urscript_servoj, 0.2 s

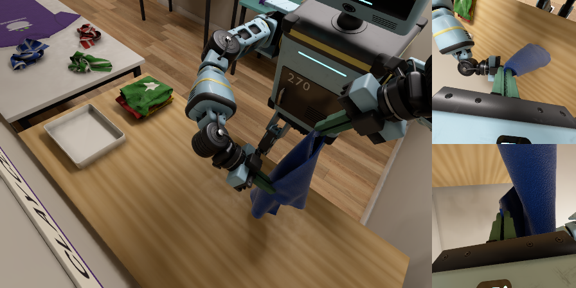R joints 112 1 -112 49 -9 66 -91, 529 127 313, -34 80 -50, -92 -40 -2, 3. L joints 124 41 -72 90 121 -93 -108, 466 146 516, 3 -51 -86, -22 84 -50, 3. Torso joints 483. Base. Camera 874 183 844, -50 -37 -78, -68 72 10
servoj([1.9543, 0.0219, -1.9510, 0.8577, -0.1504, 1.1446, -1.5849]) # right
rq_move(248) # right
servoj([2.1577, 0.7208, -1.2519, 1.5708, 2.1086, -1.6181, -1.8770]) # left
rq_move(248) # left
set_torso([0.483])
set_base([0.000, 0.000, 0.0000])

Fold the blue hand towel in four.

servoj([1.9791, 0.0420, -1.9514, 0.8997, -0.1822, 1.1135, -1.6214]) # right
rq_move(253) # right
servoj([2.1433, 0.7165, -1.2274, 1.5869, 2.1002, -1.6251, -1.9745]) # left
rq_move(242) # left
set_base([0.000, 0.000, 0.0001])
